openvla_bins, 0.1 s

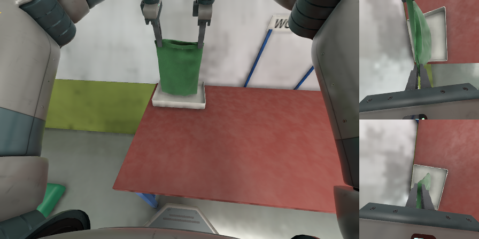R 101 -370 586, 4 37 93, -9 93 -37, 12. L -99 -385 601, 3 37 93, -9 93 -37, 7. Base. Head 5 47. Camera 520, 0 -68 -73

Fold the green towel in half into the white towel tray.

127 131 119 125 128 128 13 127 131 119 125 128 128 9 128 128 128 128 128
